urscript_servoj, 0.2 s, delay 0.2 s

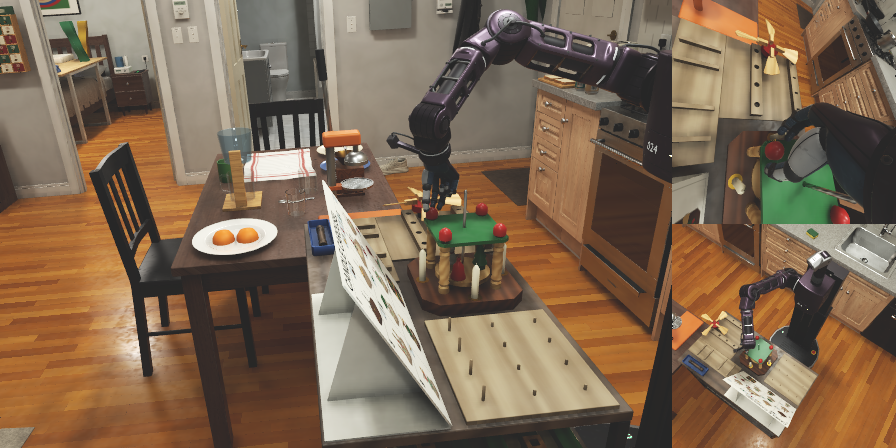R joints 113 16 -140 79 122 -78 172, 523 -143 174, 16 20 -97, -59 -76 -26, 40, tips 13 13 104, 20 66 105, 5 66 105, -8 34 55, -18 33 49. Torso joints 755. Base. Camera 792 913 617, -5 -91 -40, -100 8 -5
servoj([1.9746, 0.2756, -2.4493, 1.3870, 2.1252, -1.3567, 2.9947])
rq_move(127)
set_thumb([0.013, 0.013, 0.104])
set_index([0.020, 0.066, 0.105])
set_middle([0.005, 0.066, 0.105])
set_ring([-0.008, 0.034, 0.055])
set_little([-0.018, 0.033, 0.049])
set_torso([0.755])
set_base([0.000, 0.000, 0.0000])

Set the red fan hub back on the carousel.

servoj([2.1150, 0.4114, -2.4743, 1.5635, 1.9392, -1.3035, 2.5588])
rq_move(128)
set_middle([0.005, 0.065, 0.105])
set_little([-0.018, 0.033, 0.050])
set_base([0.000, 0.000, 0.0001])
